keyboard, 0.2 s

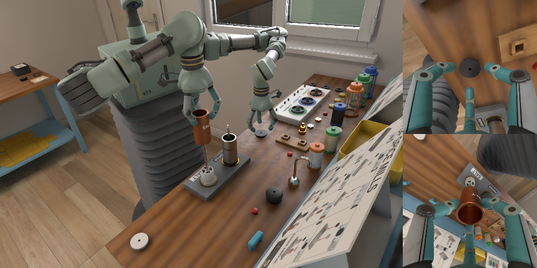R -49 392 671, 0 100 -1, 52 0 85, 46, tips 0 -30 146, 28 16 146, -26 15 146. L 181 630 945, 1 100 0, 85 -1 -52, 62, tips 0 39 146, 34 -20 147, -34 -19 147. Base. Camera 680, -6 56 82, 99 11 0

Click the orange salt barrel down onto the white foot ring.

R> f29 x14
